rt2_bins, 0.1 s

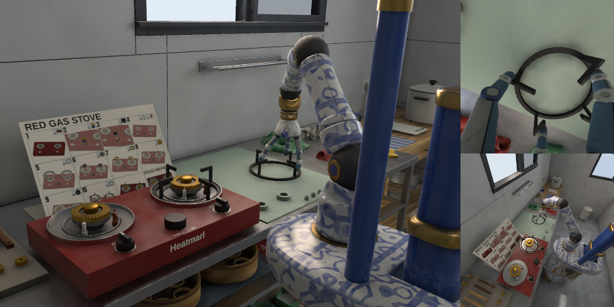R 478 -308 64, -2 1 -100, 100 0 -2, 139, tips 0 -52 155, 72 56 142, -71 56 142. Base. Camera -425 924 576, 66 -69 -31, -71 -70 4

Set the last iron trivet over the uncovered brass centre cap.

0 128 128 128 128 128 128 33 128 128 128 128 128 128 128 128 128 128 128 128
